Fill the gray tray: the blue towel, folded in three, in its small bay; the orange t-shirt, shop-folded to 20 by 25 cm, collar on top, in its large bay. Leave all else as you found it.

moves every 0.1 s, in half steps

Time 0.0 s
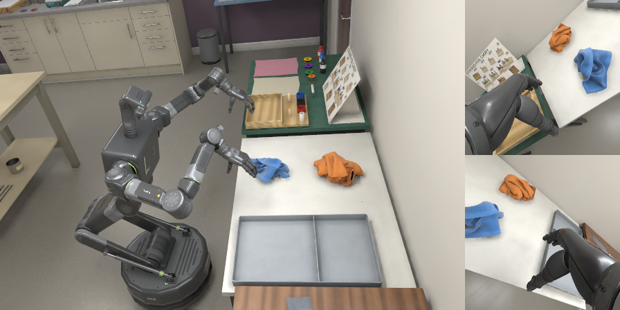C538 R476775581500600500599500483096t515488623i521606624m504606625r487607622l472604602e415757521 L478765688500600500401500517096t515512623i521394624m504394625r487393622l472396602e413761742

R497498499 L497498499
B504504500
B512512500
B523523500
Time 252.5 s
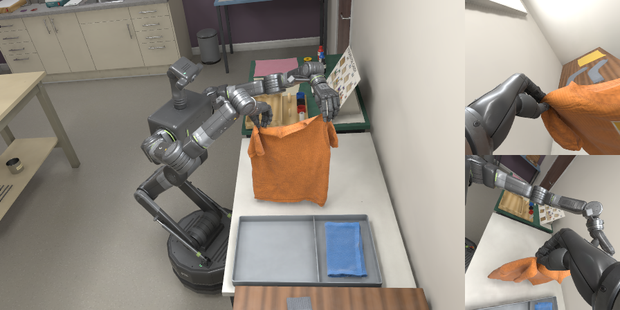C538 R500713577507599512546487588000t514543625i522551626m502551626r487547622l472549609e426710534 L564713573505585447478552582000t515461625i522449626m505451626r487453621l473451610e523724675

R498492496500502500500 L496492495
hold
hold
hold
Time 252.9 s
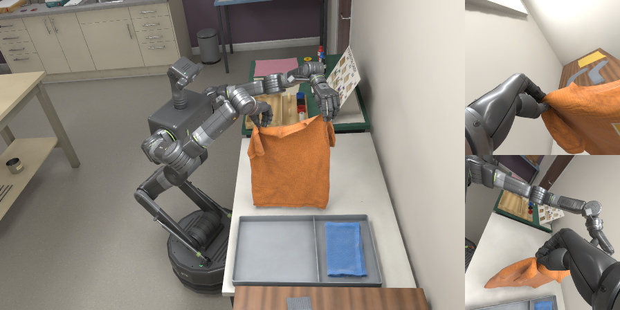C538 R500712576507599512546487588000t514543625i522551626m502551626r487547622l472549609e426710534 L564712573505584447478553582000t515461625i522449626m505451626r487453621l473451610e522724674

R496498502
hold
hold
hold
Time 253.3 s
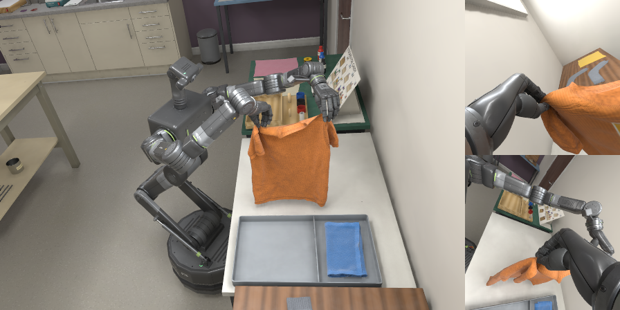C538 R500712576507599512546487588000t514543625i522551626m502551626r487547622l472549609e426710534 L564712573505584447478553582000t515461625i522449626m505451626r487453621l473451610e522724674

hold
hold
hold
hold
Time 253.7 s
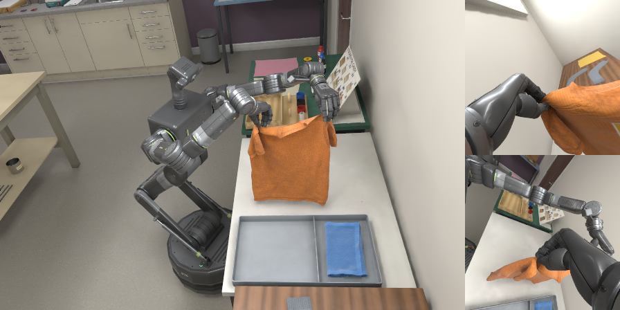C538 R500712576507599512546487588000t514543625i522551626m502551626r487547622l472549609e426710534 L564712573505584447478553582000t515461625i522449626m505451626r487453621l473451610e522724674

hold
hold
hold
hold
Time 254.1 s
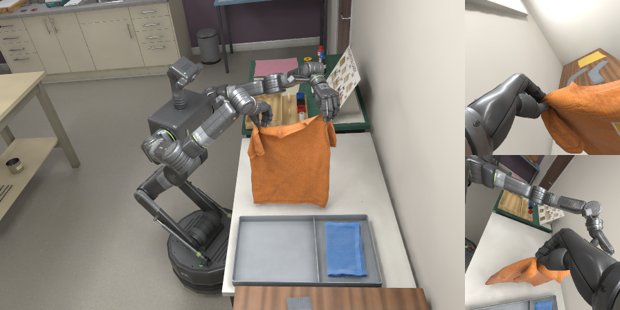C538 R500712576507599512546487588000t514543625i522551626m502551626r487547622l472549609e426710534 L564712573505584447478553582000t515461625i522449626m505451626r487453621l473451610e522724675

hold
hold
hold
hold
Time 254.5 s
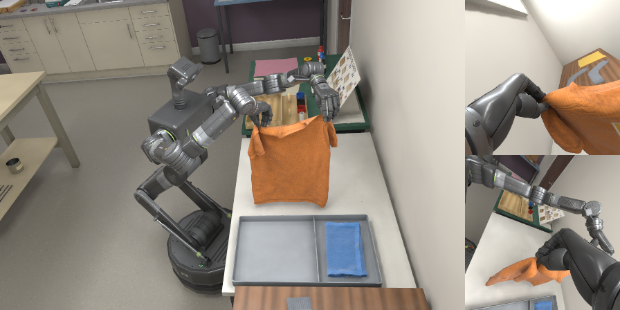C538 R500712576507599512546487588000t514543625i522551626m502551626r487547622l472549609e426710534 L564712573505584447478553582000t515461625i522449626m505451626r487453621l473451610e522724675

hold
hold
hold
hold
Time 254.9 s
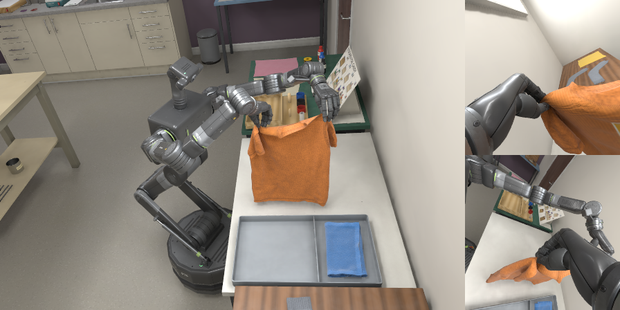C538 R500712576507599512546487588000t514543625i522551626m502551626r487547622l472549609e426710534 L564712573505584447478553582000t515461625i522449626m505451626r487453621l473451610e522724675

hold
hold
hold
hold
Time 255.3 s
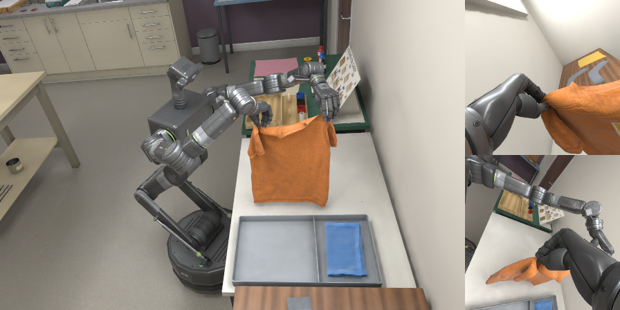C538 R500712576507599512546487588000t514543625i522551626m502551626r487547622l472549609e426710534 L564712573505584447478553582000t515461625i522449626m505451626r487453621l473451610e522724674

hold
hold
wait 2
R496510502 L496510502
R496522502 L498522501502502499500
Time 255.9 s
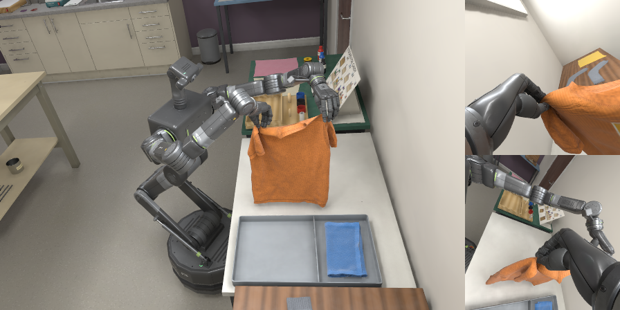C538 R500714576507599512546487588000t514543625i522551626m502551626r487547622l472549609e425710534 L564713573505584447478553582000t515461625i522449626m505451626r487453621l473451610e523724675

R497538503498500501500 L500538500
R498548505496500502500 L501546497503504501500
R498554505495500504500 L499552498503504501500e507526506
R496552506e493520488 L499552498503506501500e504524505
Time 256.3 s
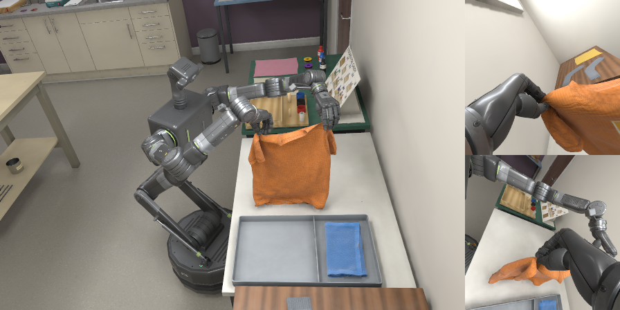C538 R500723577505599509547489588000t514543625i522551626m502552626r487547622l472549609e425715531 L565723572503586448480551583000t515461625i522449626m505451626r487453621l473451610e524729676

R497548508496500502500 L498550501
R496546510496500502500 L499546503503504501500
R498544512496500502500 L499544507504504500500
R498542516496500502500 L499542509
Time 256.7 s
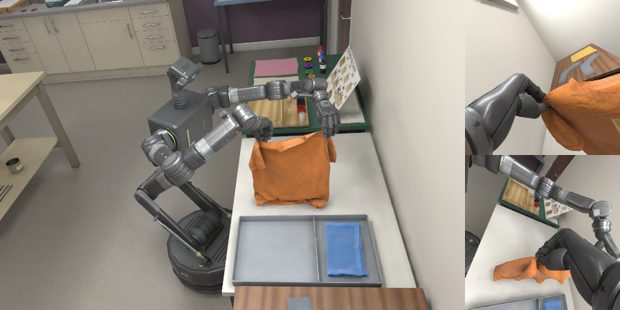C538 R499733579504600507547492588000t514543625i522551626m502552626r487547622l472549609e423718529 L565732573502587450482549585000t515461625i522449626m505451626r487453621l473451610e525734678

R501540523496500502500 L501540517504502500500
R502538530496500502500 L502538525504500500500
R503536538496500502500 L502534534506500498500
R503536542496500502500e513504505 L502534540506500498500
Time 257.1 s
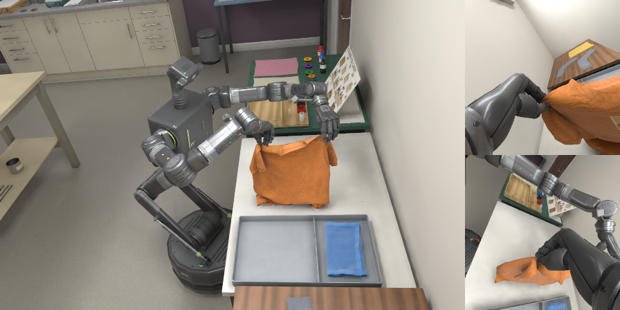C538 R500740583503600505547495588000t514543625i522551626m502552626r487547622l472549609e425721529 L565740577502588452482547586000t515461625i522449626m505451626r487453621l473451610e526739682

R504534546e513500510 L504534546504502500500
R504534546496500502500 L505534548504502500500
R505532548 L503532549504502500500
R503534549496500502500 L504532550506502499500
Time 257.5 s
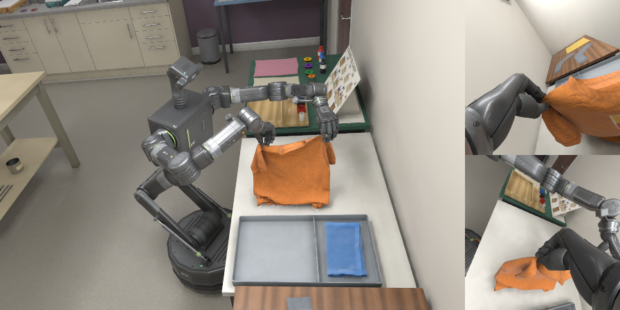C538 R502748594501600502547497588000t514543625i522551626m502552626r487547622l472549609e428721531 L567748587502590456483544588000t515461625i522449626m505451626r487453621l473451610e527743691

R505532548 L504532550
R503534549496500502500 L505532548504500500500e498512542
R504534544 L504534544504500500500
R503534542498500501500 L503534542506500499500
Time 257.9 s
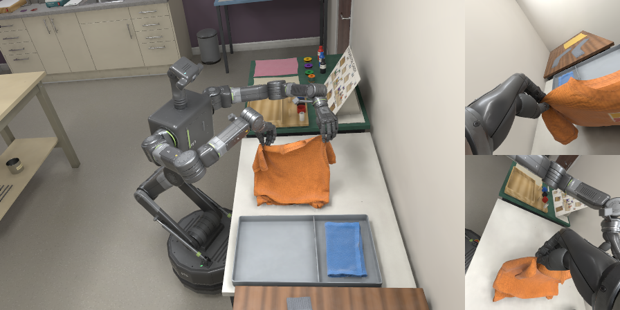C538 R503755603500600500547500588000t514543625i522551626m502552626r487547622l472549609e433723534 L568755597502591458484541590000t515461625i522449626m505451626r487453621l473451610e526746699

R503536538 L501534539
R503536538e519504514 L502534536504502498500
R500536537 L502536536504502498500
R500536537 L500536537506502499500
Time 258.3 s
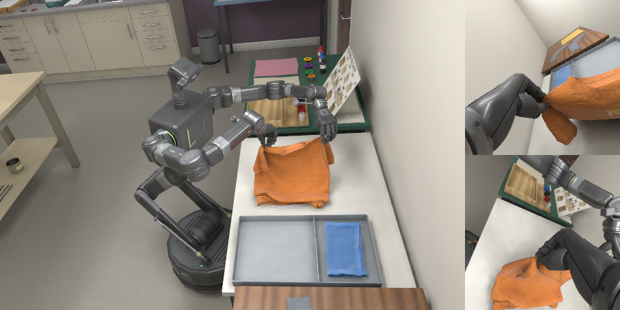C538 R504763610500600500547500588000t514543625i522551626m502552626r487547622l472549609e437724536 L569762604502592461485539591000t515461625i522449626m505451626r487453621l473451610e525750706

R500536537 L500534537506500499500
R501536539 L502534536
R502536536 L502536536504500498500
R502536536 L503536538504500498500
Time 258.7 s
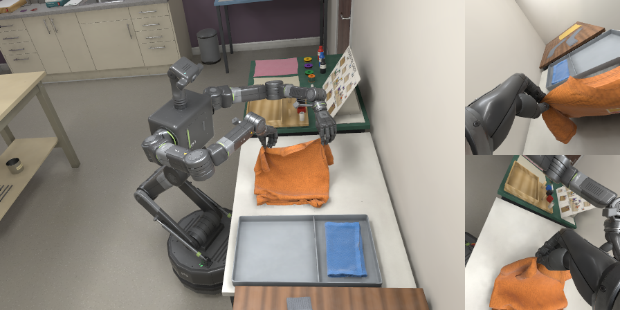C538 R504770617500600500547500588000t514543625i522551626m502552626r487547622l472549609e441726539 L570769611502593463485536592000t515461625i522449626m505451626r487453621l473451610e524753712

R502536536 L500536537506502499500
R501536539 L500534537506502499500
R501536539e523508523 L500534537
R500536537 L502534536504500498500
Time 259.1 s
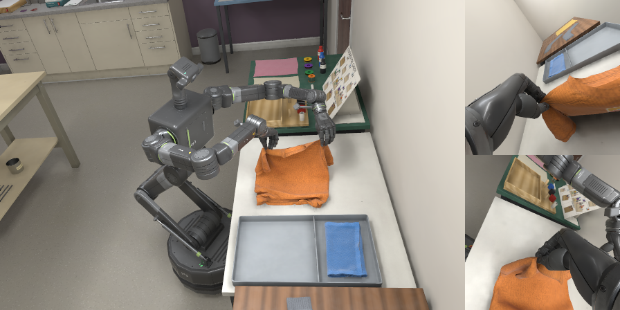C538 R506778625500600500547500588000t514543625i522551626m502552626r487547622l472549609e445729543 L571778619503594467486533593000t515461625i522449626m505451626r487453621l473451610e522755717

R500536537 L502536536504500498500
R500536537 L502536536506500499500
R502536536 L502536536506500499500
R503536538 L500536537e491502524
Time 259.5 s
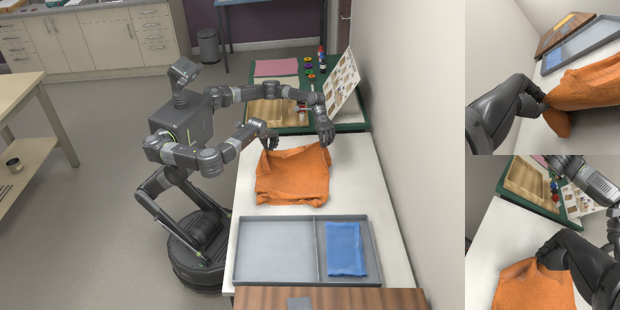C538 R506786633500600500547500588000t514543625i522551626m502552626r487547622l472549609e450731548 L572785627503595470486530594000t515461625i522449626m505451626r487453621l473451610e520757721

R501536539 L500534537504502498500
R501534539 L501534539504502498500
R502534536 L501534539506502499500
R503536538498500501500e525510537 L503536538
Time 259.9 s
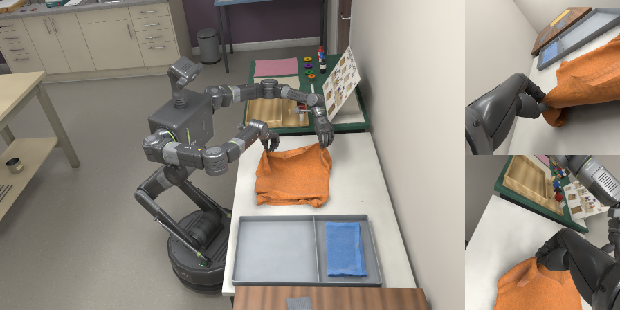C538 R507792640500600500547500588000t514543625i522551626m502552626r487547622l472549609e454735553 L572792634503596472487528595000t515461625i522449626m505451626r487453621l473451610e517758726

R501536539 L502536536506502499500
R501538539e521522534 L502536536504502500500
R500538537497500499500e520544533 L502536536504502500500
R502538536e518554532 L502536536504502500500
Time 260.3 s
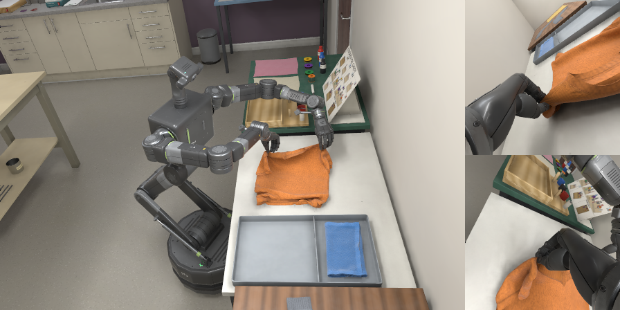C538 R508801648499600498547502588000t514543625i522551626m502552626r487547622l472549609e458739560 L573801642503597476488524596000t515461625i522449626m505451626r487453621l473451610e515760729

R503536538498500501500e518558536 L500538537506504499500
R503534538498500501500e516556539 L501534539506504499500
R501534539498500501500e515556541 L503534538507502501500
R500534541498500501500e512554543 L503530538
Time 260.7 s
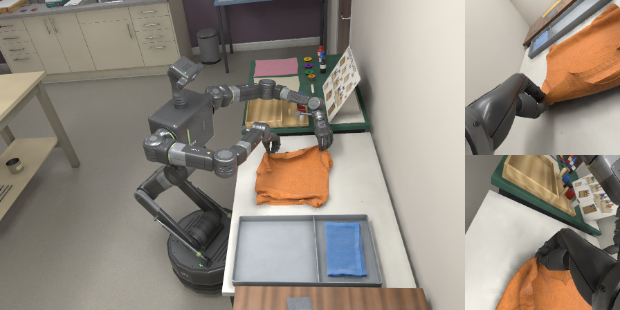C538 R509809656498600497547504588000t514543625i522551626m502552626r487547622l472549609e461750567 L574808650502598480490520597000t515461625i522449626m505451626r487453621l473451610e514761731

R502530540498500501500e509554546 L501530539504502500500
R501528543e507552547 L501526543504504500500
R502524545497500499500e506548550 L501524543504502500500
R502522545 L504520544
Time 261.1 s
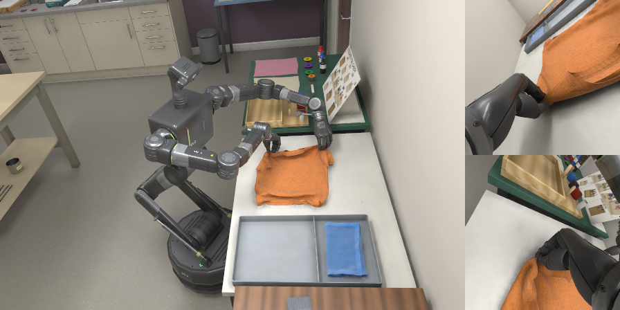C538 R510815665498600495546506588000t514543625i522551626m502552626r487547622l472549609e463760575 L575814658501598482491518598000t515461625i522449626m505451626r487453621l473451610e512762734

R501514539 L501514539502500499500
R499510529 L500508530
R498504516 L498504516
hold
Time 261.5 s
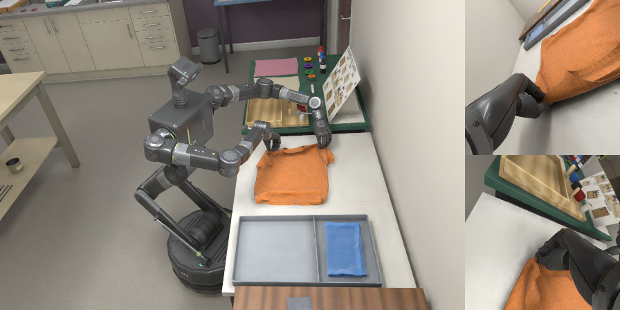C538 R510817670498600495546506588000t514543625i522551626m502552626r487547622l472549609e463762582 L576816664502598482491518598000t515461625i522449626m505451626r487453621l473451610e511762736

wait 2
L497496499
hold
L499494498
hold
L497496497
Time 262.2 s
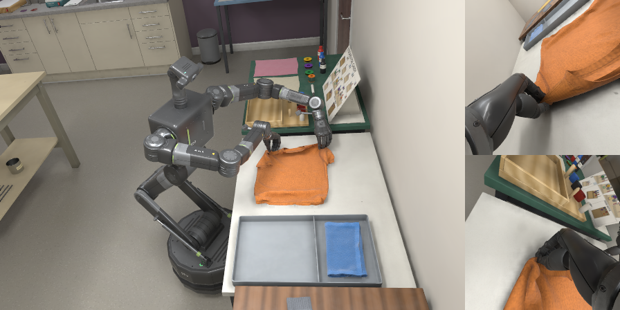C538 R510817670498600495546506588000t514543625i522551626m502552626r487547622l472549609e464763582 L576816663502598483491517598000t515461625i522449626m505451626r487453621l473451610e511762736

hold
hold
hold
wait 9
R498484490 L498484490
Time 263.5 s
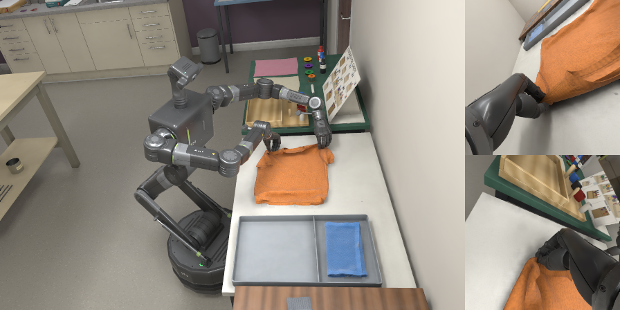C538 R510817670498600495546506588000t514543625i522551626m502552626r487547622l472549609e464763582 L576816663502598483491517598000t515461625i522449626m505451626r487453621l473451610e511762736

R496470480 L496470480497500499500
R494452466502500499500 L495452467496498500500
R493442457 L493440459496498500500
R494434450504500498500 L491432454496498500500
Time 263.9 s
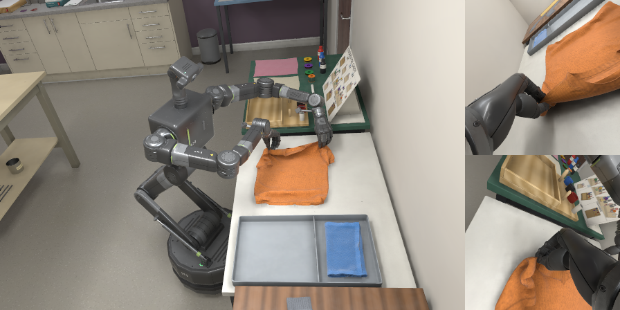C538 R510809664498600496546505588000t514543625i522551626m502552626r487547622l472549609e463759575 L575808658502598481490520598000t515461625i522449626m505451626r487453621l473451610e512761735

R492434451 L490432452495498498500
R492436451502500499500e490460456 L490434452493496499500e511482489
R493436453502500499500e490442456 L492434451
R494436450e488442457 L493434453494498501500
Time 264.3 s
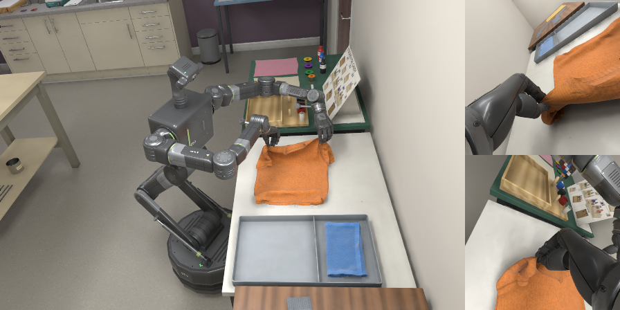C538 R509795653499600498546502589000t514543625i522551626m502552626r487547622l472549609e461751566 L574794647503597477488524596000t515461625i522449626m505451626r487453621l473451610e514758733

R491436449502500499500e484448457 L492436451496498500500
R491434449504500498500e480458458 L492436451493496499500
R491436449e479466461 L491436449
R491438449e477474462 L490438450493498499500
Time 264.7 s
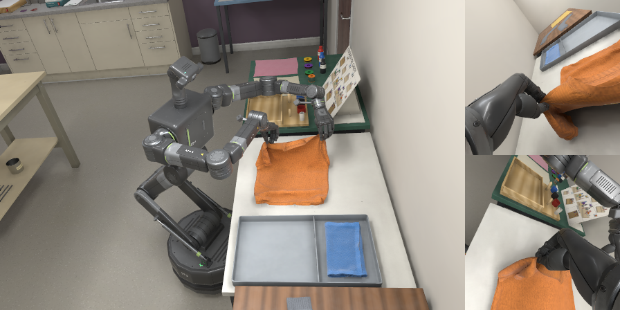C538 R508783643500600499547500589000t514543625i522551626m502552626r487547622l472549609e457742557 L573782637504596473487527595000t515461625i522449626m505451626r487453621l473451610e517755728

R491438447502500499500e479476466 L489438448494498501500
R493436449 L491436449494496501500
R491438447502500499500 L491436447494496501500
R491438447502500499500 L491436449493496499500
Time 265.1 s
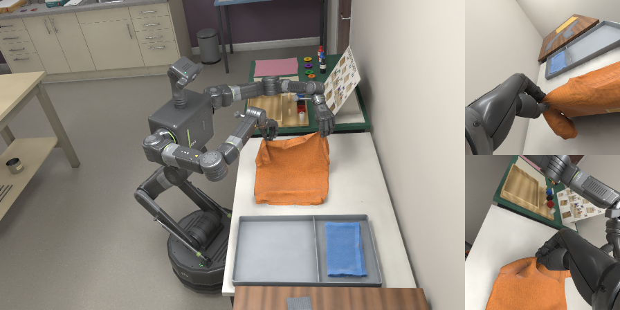C538 R507772634501600501547499589000t514543625i522551626m502552626r487547622l472549609e452738550 L572771628504595470485531594000t515461625i522449626m505451626r487453621l473451610e520752722

R491438447 L491438449494498501500
R491438447502500499500 L491438449494498501500
R492438445 L491438447494498501500
R492440445502500499500 L490438446493496499500
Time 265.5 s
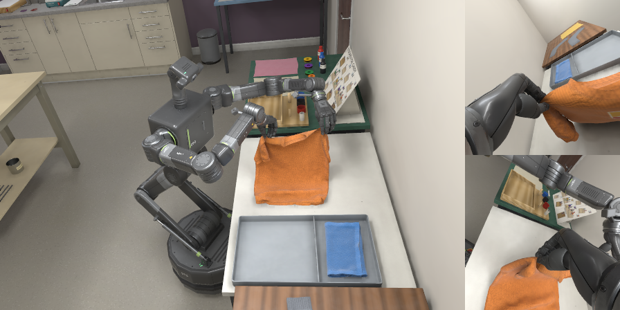C538 R505759623502600502547497588000t514543625i522551626m502552626r487547622l472549609e447734544 L571758617504594465483535592000t515461625i522449626m505451626r487453621l473451610e523749715

R490440446502500499500e475476476 L490438446493496499500e511472460
R490440446504500498500 L490440446493496499500
R489440444 L491440447494498501500
R491442443 L490442446494498501500
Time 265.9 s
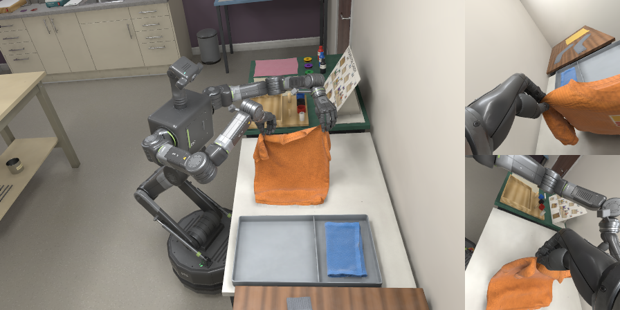C538 R504749613503600504547495588000t514543625i522551626m502552626r487547622l472549609e442730539 L569748607505592461481539590000t515461625i522449626m505451626r487453621l473451610e525744707

R491442443502500499500 L489440444494496501500
R491444443 L489442444494496501500
R489444444502500499500 L489444444493496499500
R488444442502500499500 L489444444493496499500
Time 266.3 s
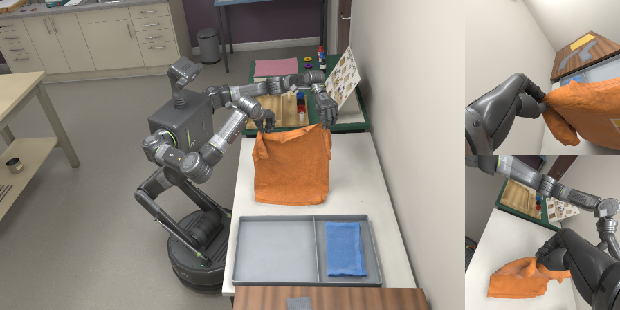C538 R503736600503600505547494588000t514543625i522551626m502552626r487547622l472549609e438727536 L568736594506590457478543588000t515461625i522449626m505451626r487453621l473451610e526738697

R488446442504502498500 L489446444493496499500
R489446439e477480488 L490446441491496499500
R489448439504502498500e478476490 L489448439491496499500e495464448
R489448439 L487448440491494499500e492466447
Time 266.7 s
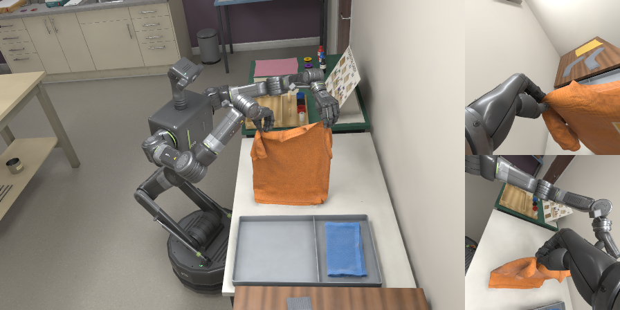C538 R501726589504600508547491588000t514543625i522551626m502552626r487547622l472549609e434723534 L567726582507588453476547585000t515461625i522449626m505451626r487453621l473451610e526733687

R489448437503502497500 L487444440490494498500e489464448
R489450437503502497500 L487450440490494498500
R490452437504502498500 L489454439493496499500
R490450437504502498500e487472501 L490450437491496499500
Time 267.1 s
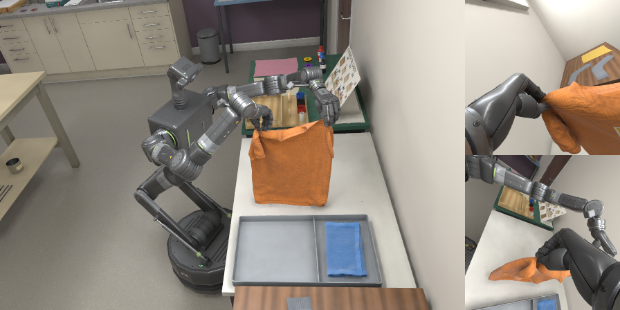C538 R500717576506599510548488587000t514543625i522551626m502552626r487547622l472549609e430719533 L565716570509585448474552581000t515461625i522449626m505451626r487453621l473451610e523726676

R491454439e484474503 L489454439491494499500
R491460447501502497500 L490460450493494499500
R492472462502502499500 L491472463495496498500
R494484481 L496484480
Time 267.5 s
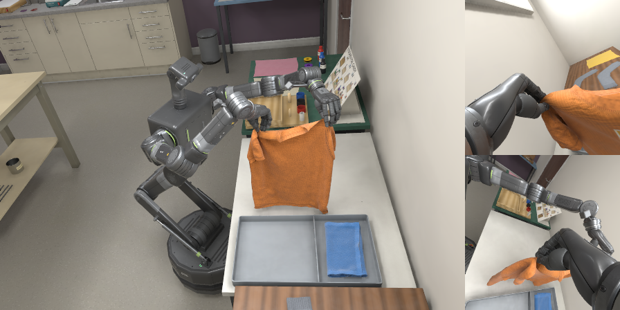C538 R499710566507599512549486586000t514543625i522551626m502552626r487547622l472549609e428715533 L564709560511583445472556578000t515461625i522449626m505451626r487453621l473451610e519721666

hold
hold
L498496505
hold
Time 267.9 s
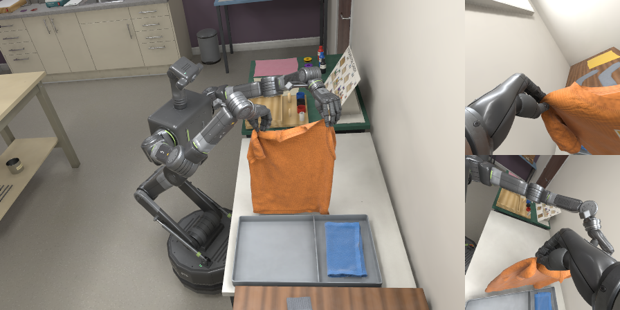C538 R499710566507599512549486586000t514543625i522551626m502552626r487547622l472549609e428715533 L564709560511583445471556578000t515461625i522449626m505451626r487453621l473451610e519721664

hold
hold
R500498504 L498498505
hold
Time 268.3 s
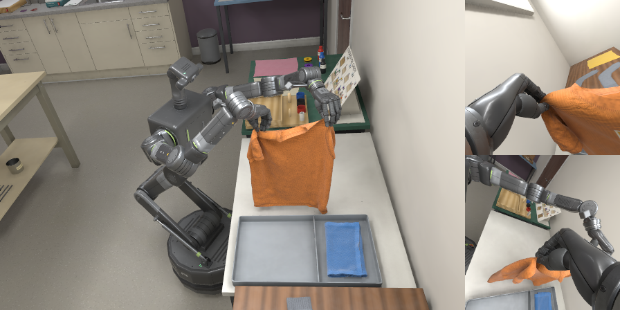C538 R499710566507599512549486586000t514543625i522551626m502552626r487547622l472549609e428715533 L564709560511583445472556578000t515461625i522449626m505451626r487453621l473451610e519721665

hold
hold
hold
hold
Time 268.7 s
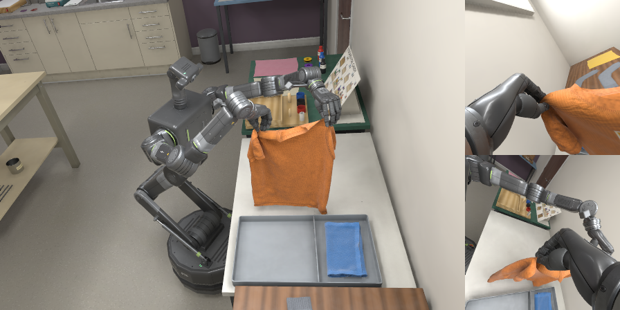C538 R499710566507599512549486586000t514543625i522551626m502552626r487547622l472549609e428715533 L564709560511583445471556578000t515461625i522449626m505451626r487453621l473451610e519721665

hold
hold
hold
hold
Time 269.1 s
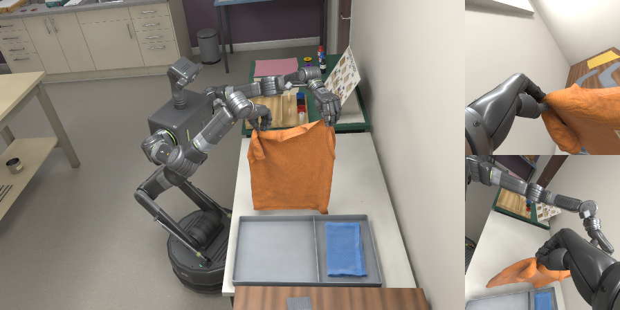C538 R499710566507599512549486586000t514543625i522551626m502552626r487547622l472549609e428715533 L564709560511583445471556578000t515461625i522449626m505451626r487453621l473451610e519721665

hold
hold
hold
hold
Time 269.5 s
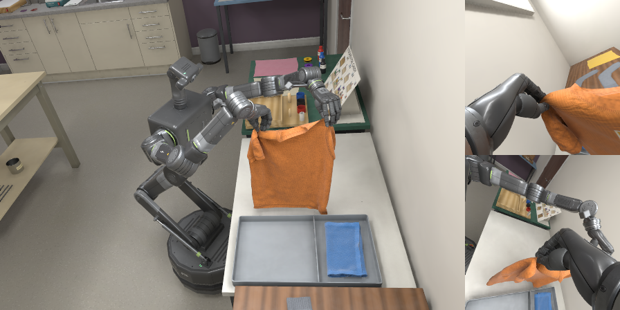C538 R499710566507599512549486586000t514543625i522551626m502552626r487547622l472549609e428715533 L564709560511583445471556578000t515461625i522449626m505451626r487453621l473451610e519721665

hold
hold
hold
hold
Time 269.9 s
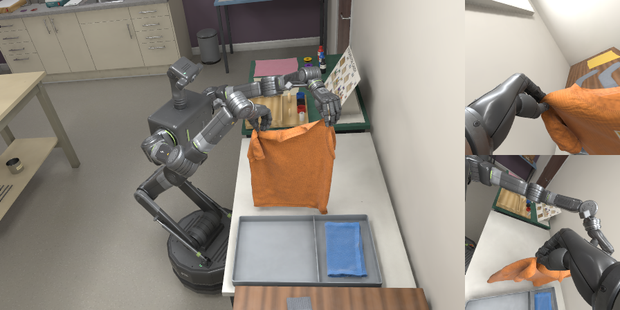C538 R499710566507599512549486586000t514543625i522551626m502552626r487547622l472549609e428715533 L564709560511583445471556578000t515461625i522449626m505451626r487453621l473451610e519721665

hold
hold
hold
hold
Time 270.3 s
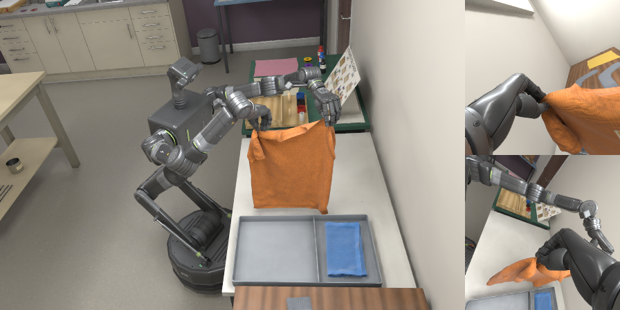C538 R499710566507599512549486586000t514543625i522551626m502552626r487547622l472549609e428715533 L564709560511583445471556578000t515461625i522449626m505451626r487453621l473451610e519721665

hold
hold
hold
hold
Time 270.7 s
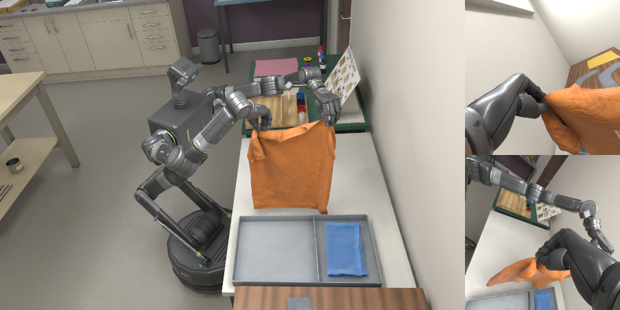C538 R499710566507599512549486586000t514543625i522551626m502552626r487547622l472549609e428715533 L564709560511583445471556578000t515461625i522449626m505451626r487453621l473451610e519721665

hold
hold
hold
hold
